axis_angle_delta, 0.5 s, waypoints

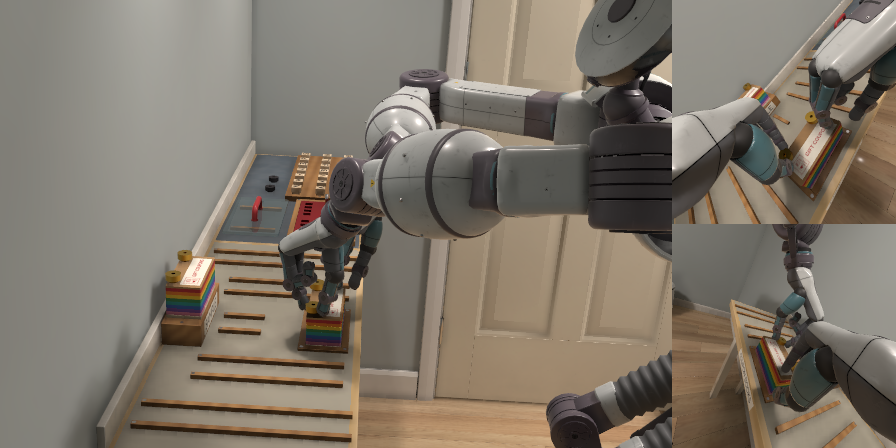R 643 117 68, 13 25 -96, 56 78 28, 17, tips 21 32 153, 23 84 155, 8 55 93. L 695 231 75, -6 0 -100, -87 49 5, 7, tips 21 -38 153, 24 -77 155, 9 -56 78. Base. Camera 616 1489 681, 3 -94 -35, -100 -5 4

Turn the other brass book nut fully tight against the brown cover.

right position: 0.0 0.0 -0.5; rotation: -0.83 0.53 -0.16 0.9; gripper: 1.5; thumb: 0.0 0.0 0.0; index: 0.0 -0.2 0.0; middle: 0.0 0.0 0.0
left position: 0.0 0.0 0.0; rotation: 0.00 0.01 1.00 5.3; gripper: 1.3; thumb: 0.0 0.6 0.0; index: -0.1 -0.5 0.0; middle: 0.0 0.0 0.1
base: 0.0 0.0 0.0
